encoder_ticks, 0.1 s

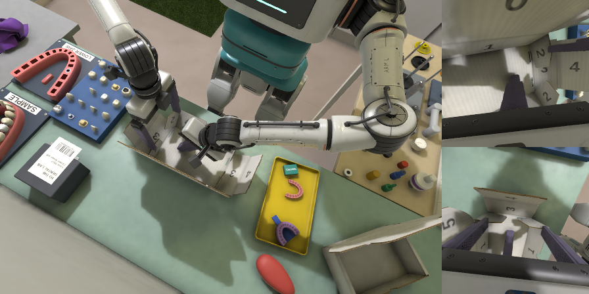R joints 102 35 -109 100 -78 71 -32, 458 -119 898, -1 12 -99, -100 -6 0, 128. L joints 90 21 -111 92 102 -40 66, 464 -57 836, 3 -51 -86, 4 -86 51, 0. Torso joints 343. Camera 705 143 1541, -39 -13 -91, -49 87 9
3211,2443,813,3186,1160,2859,1684,128,3077,2284,786,3090,3212,1593,2803,0,343

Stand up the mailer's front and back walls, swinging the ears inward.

3194,2423,815,3137,1162,2857,1656,88,3064,2273,778,3074,3210,1592,2803,0,341
